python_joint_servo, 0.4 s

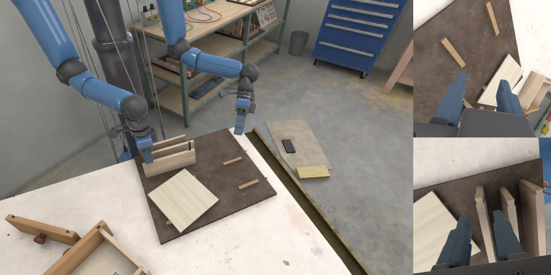R joints -30 8 87 0 -95 -57, 432 -15 854, 0 0 -100, -100 5 0, 32. L joints 36 0 92 39 -83 12, 481 333 886, 50 -41 -76, 58 -49 65, 43. Torso joints 778. Base. Camera 1039 -53 1511, -65 29 -70, 41 91 0
right.servo_j([-0.519, 0.134, 1.520, 0.000, -1.655, -0.998])
right.gripper.move(0.032)
left.servo_j([0.625, 0.004, 1.611, 0.683, -1.443, 0.212])
left.gripper.move(0.043)
torso.move(0.778)
base.move(0.000, 0.000, 0.000)

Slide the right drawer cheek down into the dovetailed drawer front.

right.servo_j([-0.519, 0.134, 1.505, -0.001, -1.639, -0.998])
